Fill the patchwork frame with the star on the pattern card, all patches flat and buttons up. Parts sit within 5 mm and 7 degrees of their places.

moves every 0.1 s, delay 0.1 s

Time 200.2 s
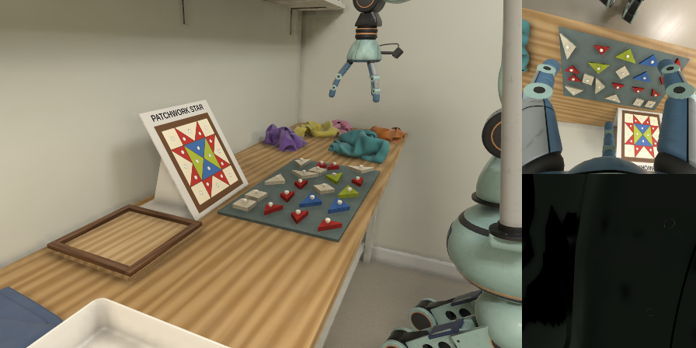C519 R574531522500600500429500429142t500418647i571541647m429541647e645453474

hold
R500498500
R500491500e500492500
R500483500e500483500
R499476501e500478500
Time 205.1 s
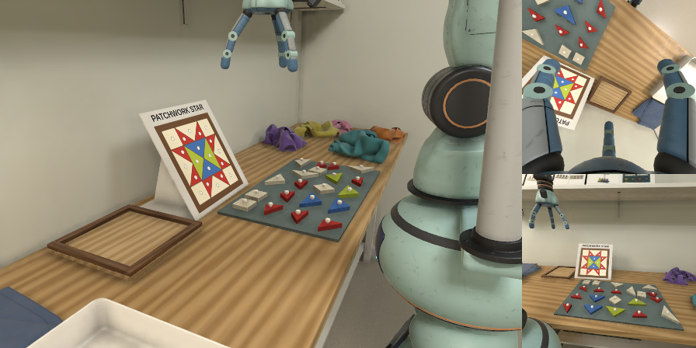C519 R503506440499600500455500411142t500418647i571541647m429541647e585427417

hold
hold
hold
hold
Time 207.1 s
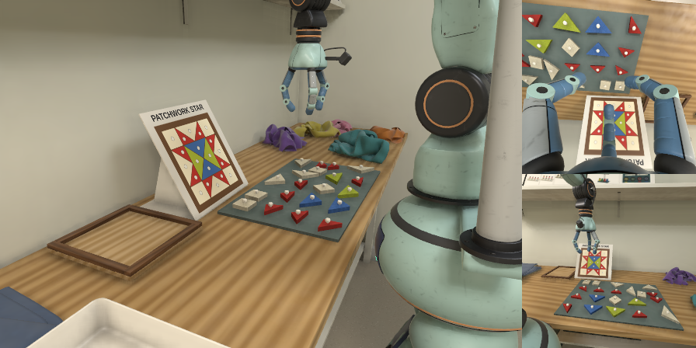C519 R530535481500600500419500441057t500456647i528517647m472517647e577428422

R518528529501511500500t500512500i490494500m510494500
R517529528500510500500t500512500i495497500m505497500
R516530527500510500500t500513500i496497500m504497500
R515532526501511499500t500507500i498499499m502499499
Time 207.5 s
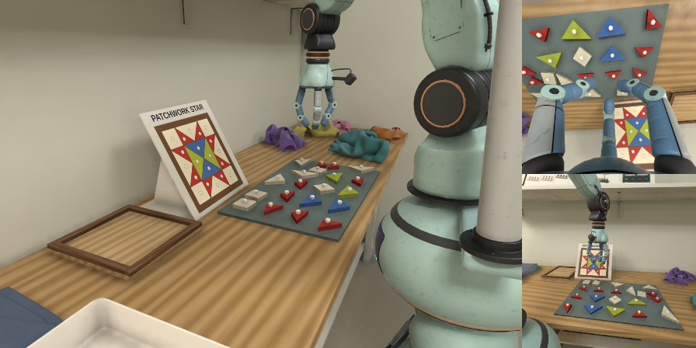C519 R538548494500600499411499455032t500471647i519511647m481511647e571431432

R514533524501511499500t500503498i493496497m507496497
R514534523501510500500t500505500i499499500m501499500
R513536521501510500500t500504499i497498499m503498499
R512538519501511500500t500506499i495497498m505497498
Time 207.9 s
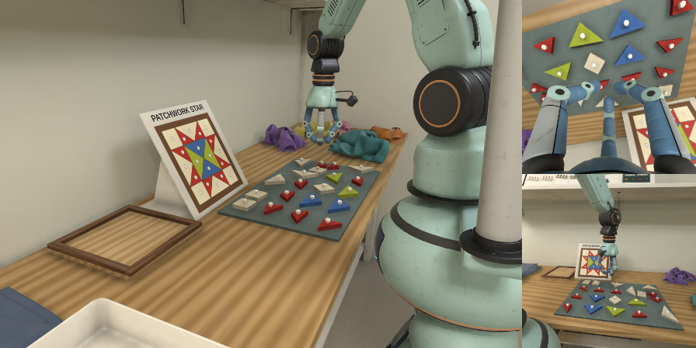C519 R544562504500600499405500470021t500479646i515508646m485508646e567436446

R509539516501511500500t500499500i501501500m499501500
R508539512501510500500t500500501i503502501m497502501
R505535508501509500500
R503530505501508500500
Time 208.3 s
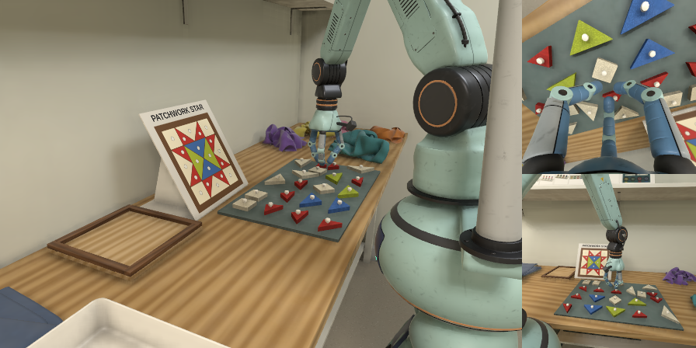C519 R548579510500600499401500485020t500480646i515509646m485509646e563444461

R501522502501505500500
R501513500500503500500
R500506499
hold
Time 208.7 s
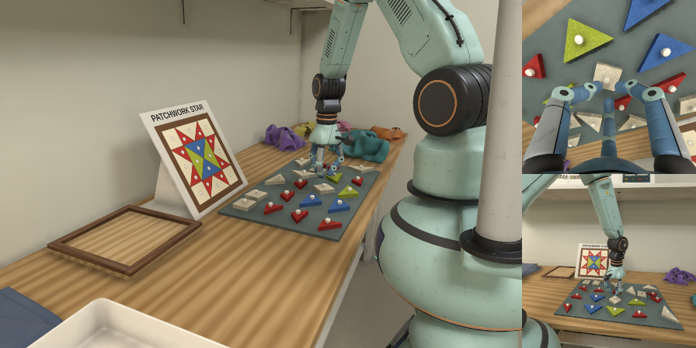C519 R549588511500600500400500493022t500481647i516509646m484509646e561450468

R500500500
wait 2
R502502501
R503505501
R503509501
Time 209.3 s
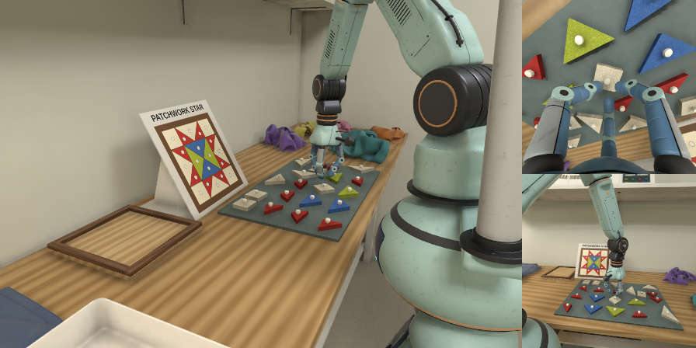C519 R549589512500600500400500492022t500481647i516509646m484509646e561451469

R502512501
R501514501
R500514500
R500510500
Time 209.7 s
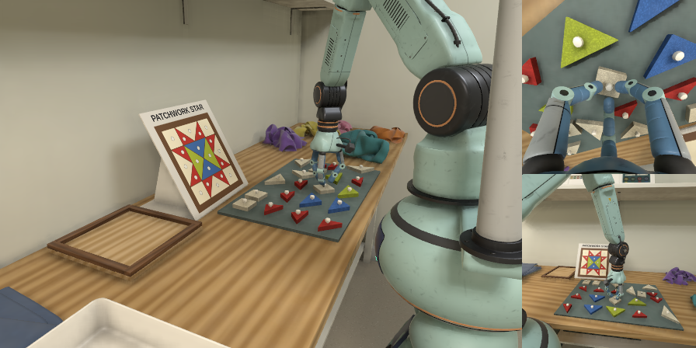C519 R550594512500600500400500492022t500481647i516509646m484509646e560454472

R500506500
hold
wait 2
Rt500505500i497498500m503498500
hold
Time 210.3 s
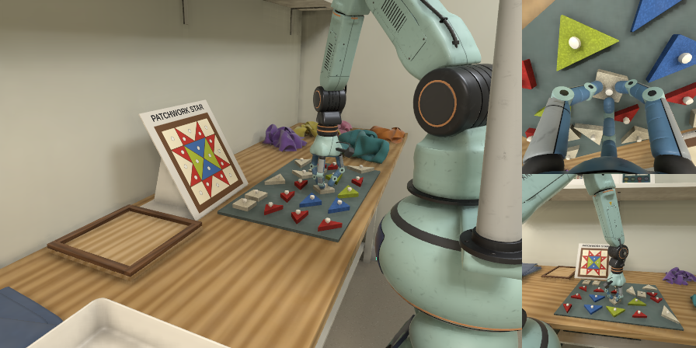C519 R550596512500600500400500492022t500481647i516509646m484509646e559456474

Rt500505500i496498500m504498500
Rt500505500i496498500m504498500
Rt500505500i496498500m504498500
Rt500505500i496498500m504498500
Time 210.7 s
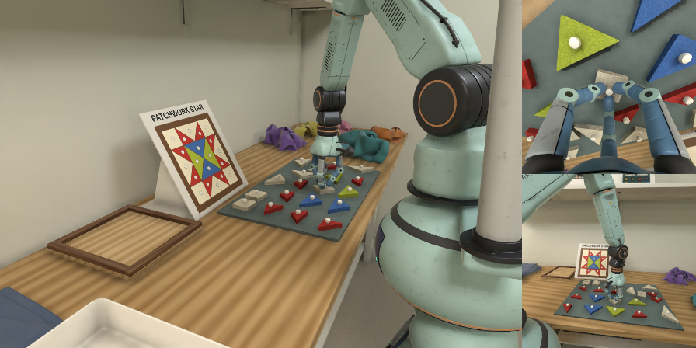C519 R550596512500600500400500492012t500487647i513507646m487507646e559456474

Rt500499500i501500500m504498500
Rt500503498i497498498m503498498
Rt500507497i492495496m506496496
Rt500507497i493496497m505497497
R500499500t500505498i495497498m503498498
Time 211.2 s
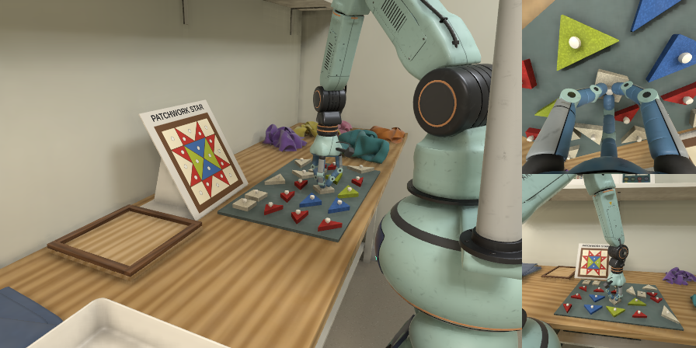C519 R550596512500600500400500492008t500489647i511507647m490506646e559456474

R500492500i495496497m504498498
R499484499501500500500
R495480495501501500500m505497497
R490481490500502500500t500505497
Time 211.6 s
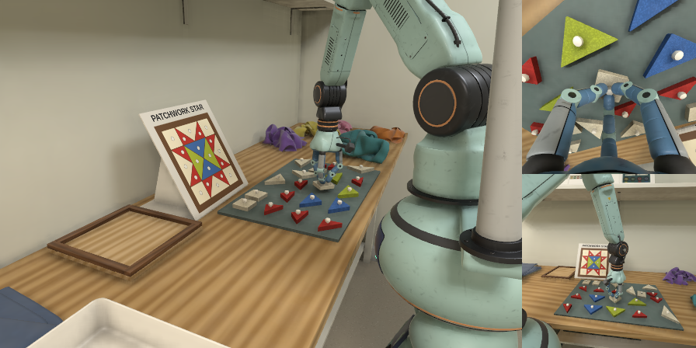C519 R550591512500600501400500493008t500489647i511507647m490506646e560453472

R479483482500504500500i494496497
R469487473500506500500
R461492464500508500500
R455496459499509500500t500506497i493496496m506497497
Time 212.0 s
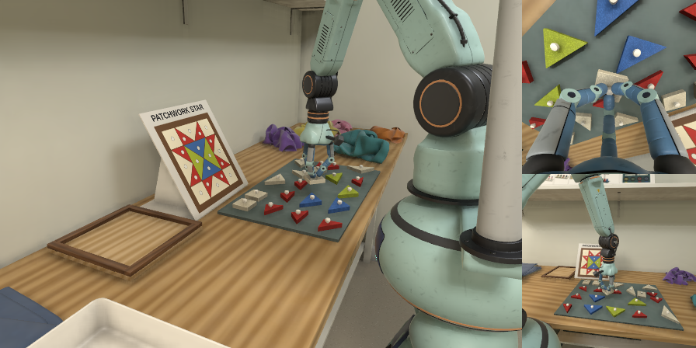C519 R539585503500600501400500500008t500489646i511507647m490506646e557448463

R452499457499510500500i493495496
R452500457500510501500
R452501457500510501500t500506498
R452501457499510501500
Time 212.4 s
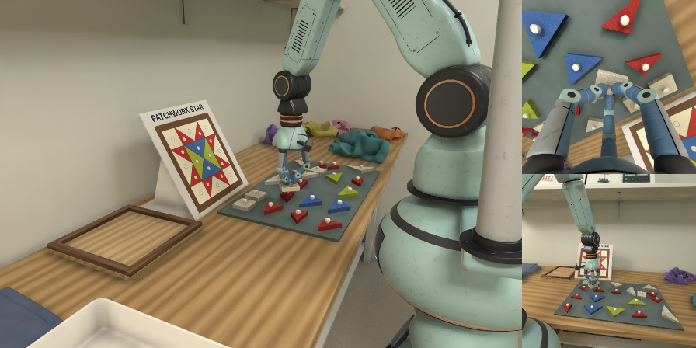C519 R518584485501600502401500514008t500489646i511507646m490506646e548446452

R451501457499510501500
R451500457499510501500
R451500457499509501500
R452501458499509501500
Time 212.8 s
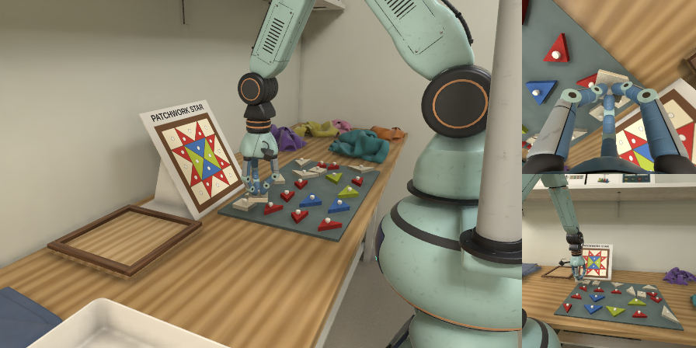C519 R497584466501600501404500529008t500489647i511507646m490506646e538448443

R452501457499510501500
R452500458500510501500
R451501458500510501500
R451501457499510501500
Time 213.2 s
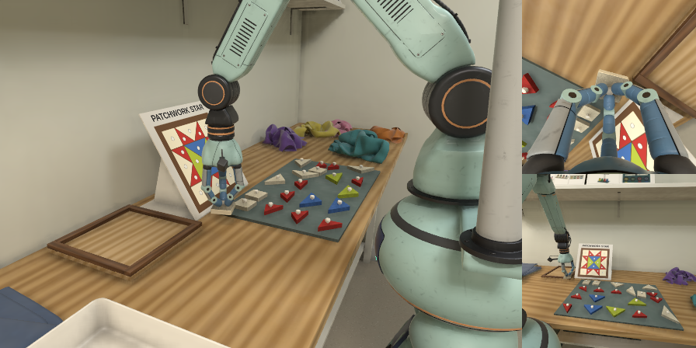C519 R476584448501600501410500543008t500489647i511507646m490506646e528452433

R452501457499509501500
R452501457499509501500
R451501457500510500500
R452501458500510501500
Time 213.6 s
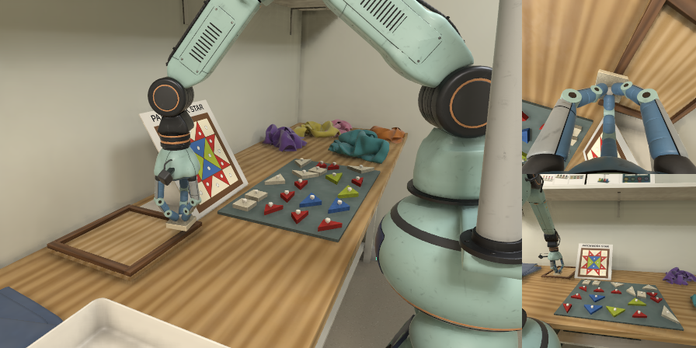C519 R454585430501600501417500555008t500489647i511507646m490506646e518460424

R458502463500508501500
R465504469499507501500
R475509478499505501500
R485513487500503501500
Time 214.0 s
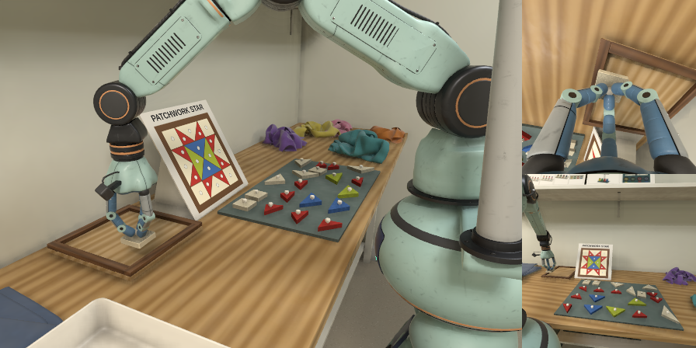C519 R437586415501600501424500565008t500489647i511507646m490506646e509472416

R493509495
hold
R500500500
hold
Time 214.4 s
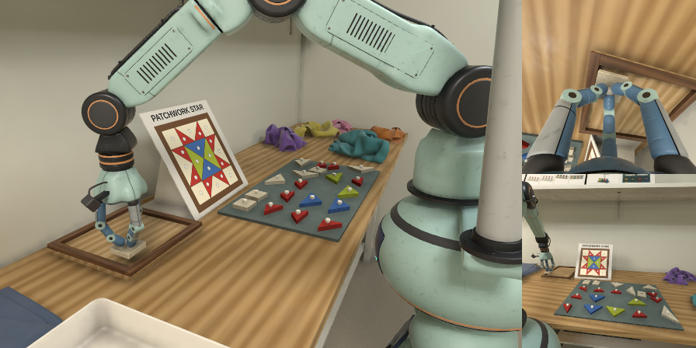C519 R434589413500600501425500566008t500489647i511507646m490506646e506477414

hold
R500502501
R500505502500499500500
R499508502
R499510501
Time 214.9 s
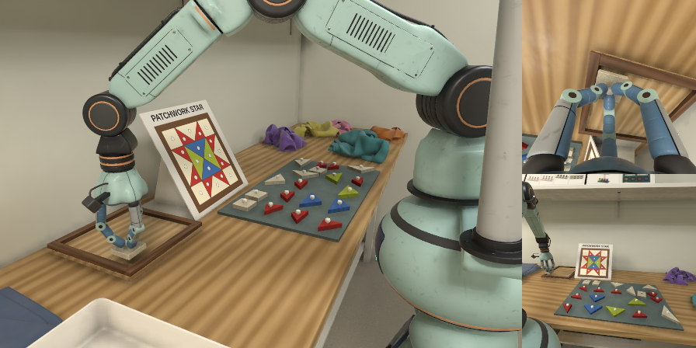C519 R434590413500600501425500566008t500489647i511507646m490506646e505478414

R500509500
R501507499
R501505498
R501504498
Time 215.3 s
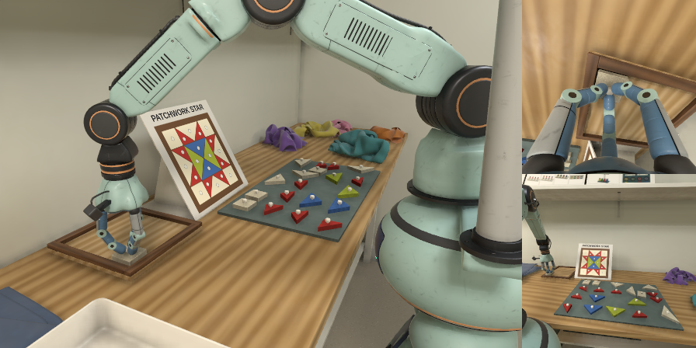C519 R434594413500600501424500566008t500489647i511507646m490506646e504480414

R500503498
R500502499
hold
R500501500
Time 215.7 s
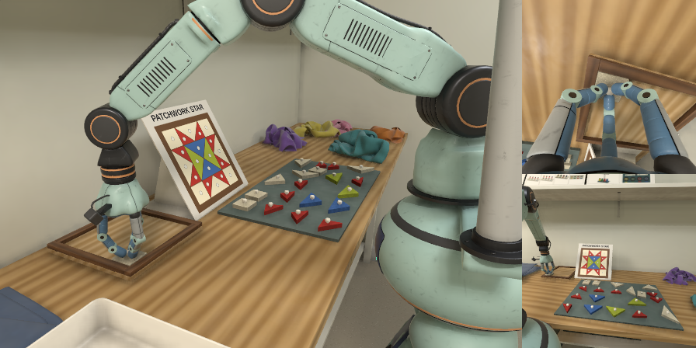C519 R434595413500600501424500566008t500489647i511507646m490506646e504480413

hold
Ri494495496m505496497
Rt500504498i495496498m504497498
Rt500501499i498499499m501499499
Rt500499500i501501500m499501500
Rt500497500i503502500m497502500
Rt500495500i505502500m496503500
Rt500491500i507503500m494503500
Rt500491500m496502500
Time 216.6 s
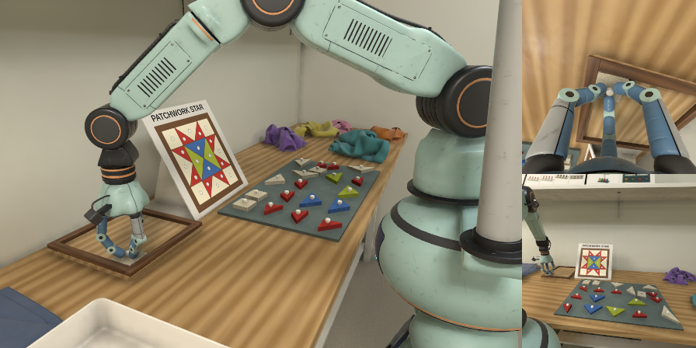C519 R434595413500600501424500566015t500486646i514509646m486508646e504480413

Rt500492500i505502500
R500499500i504502500
R500492500499500500500i502501500
R501483501t500504499i496497498m504497498
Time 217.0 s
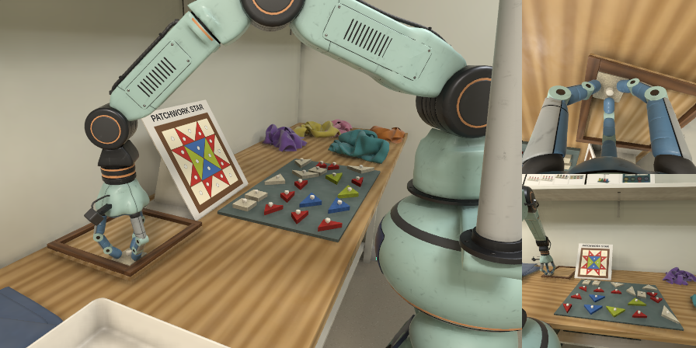C519 R434595413500600501424500566027t500477646i519511646m483510646e504480413

R504480505499499500500t500507498i492495497m507496497
R509481511500497500500t500501500i499500500m501499500
R518484523500494500500t500502499i497499499m503498499
R527487533500491500500t500498501i502501501m498501501
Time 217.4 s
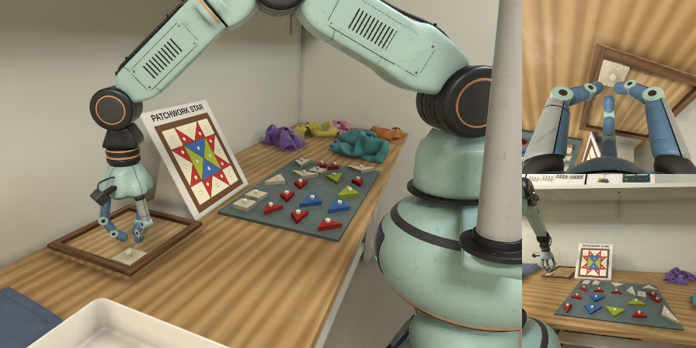C519 R437587416500600500422500563018t500481645i515509645m487507645e507474415

R534493542500489500500t500503499i497498499m503499499
R539498549500487499500t500503499i497498499m503498499
R540500551500487499500i496498499
R541500552500487499500t500498501i502501501m497501501
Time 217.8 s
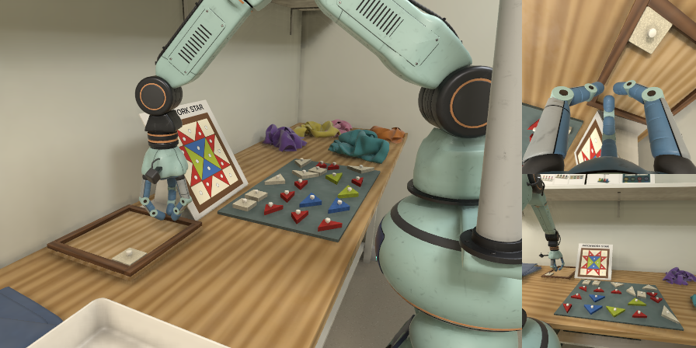C519 R453584435499600499413500549013t500483645i513508644m489506644e515464424

R542500552500487500500t500497502i504502502m494504502
R540501550500487500500
R540501550501487499500i502501502
R541500551501487499500m498501501
